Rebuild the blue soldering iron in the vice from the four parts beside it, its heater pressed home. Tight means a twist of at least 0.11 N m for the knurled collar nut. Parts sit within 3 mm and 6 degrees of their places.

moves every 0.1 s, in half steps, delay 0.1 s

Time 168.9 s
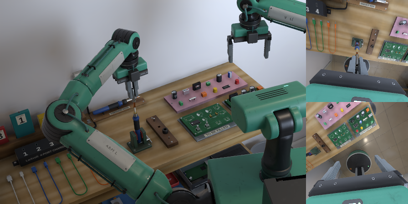C538 R561740611500600501599500511110e639702563 L461764601501600498589500546010e419721519

L503498499
hold
hold
hold
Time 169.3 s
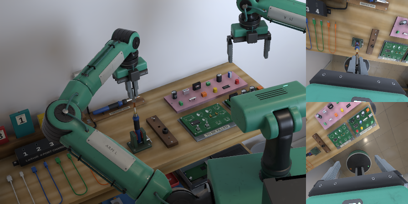C538 R560740612500600500599500511110e639702563 L461764601501600498589500546010e419721519

L503492499
L503488499
L503488497
hold
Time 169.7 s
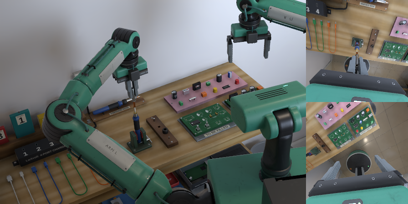C538 R560740612500600500599500511110e639702563 L461763601501600498589500546010e419721519

hold
L501498498
hold
L501500498
L501504498
L501506498
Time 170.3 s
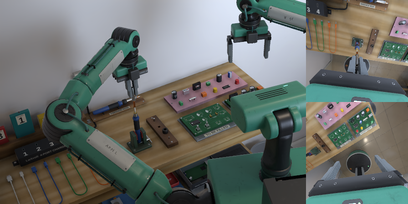C538 R561740612500600500599500511110e639702563 L461763601501600498589500546010e419721519

L503504499
hold
hold
hold
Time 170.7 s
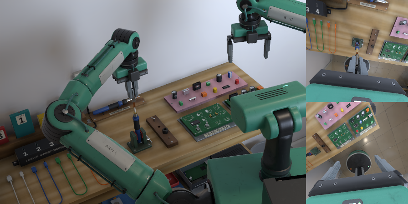C538 R561740612500600500599500511110e639702563 L461764601501600498589500546010e419721519

L502502496
L502506496
L502508496
L503508499
